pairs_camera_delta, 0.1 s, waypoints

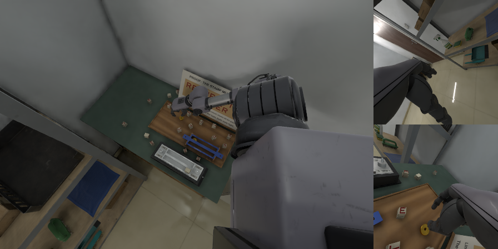R -48 -58 996, -4 43 90, -99 -12 1, 16, tips 15 25 124, 22 68 126, 5 44 74, -11 40 66, -27 38 59. L -149 630 615, -3 69 72, 96 -18 22, 96, tips 15 12 123, 26 -105 124, 5 -106 125, -16 -106 122, -40 -102 103. Base. Head -83 66. Camera 1751, 0 -41 -91

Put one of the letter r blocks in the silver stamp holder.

R: position x=-11 y=-61 z=+34 rotation rx=+0.8 ry=+4.4 rz=+10.1 grip=-1 thumb thumb_x=+0 thumb_y=+0 thumb_z=+0 index index_x=+0 index_y=+0 index_z=+0 middle middle_x=+0 middle_y=+0 middle_z=+0 ring ring_x=+0 ring_y=+0 ring_z=-1 little little_x=+0 little_y=+0 little_z=+0 | L: position x=+0 y=+0 z=+0 rotation rx=-0.1 ry=+0.0 rz=+0.0 thumb thumb_x=+0 thumb_y=+0 thumb_z=+0 ring ring_x=+0 ring_y=+0 ring_z=+0 | base forward=+0 left=+0 turn_left=+0.0 | head pan=+0.3 tilt=+0.0
